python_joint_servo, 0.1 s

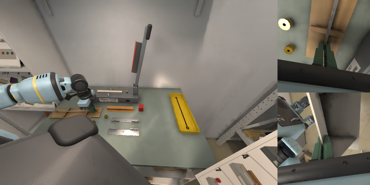R joints 154 65 -111 107 -40 107 -8, 353 -311 281, -41 28 -87, 72 -49 -50, 3. L joints 124 104 -110 121 82 -81 -34, 311 515 25, 2 0 -100, 79 61 1, 5. Torso joints 425. Base. Head 37 39. Camera 173 51 485, 62 46 -63, 60 -80 0
right.servo_j([2.690, 1.140, -1.929, 1.865, -0.699, 1.864, -0.141])
right.gripper.move(0.003)
left.servo_j([2.161, 1.809, -1.915, 2.108, 1.440, -1.409, -0.594])
left.gripper.move(0.005)
torso.move(0.425)
base.move(0.000, 0.000, 0.000)
head.move(0.641, 0.681)

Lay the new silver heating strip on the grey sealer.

right.servo_j([2.690, 1.139, -1.929, 1.862, -0.695, 1.867, -0.141])
right.gripper.move(0.000)
left.servo_j([2.163, 1.811, -1.907, 2.110, 1.444, -1.418, -0.595])
left.gripper.move(0.000)
head.move(0.640, 0.680)
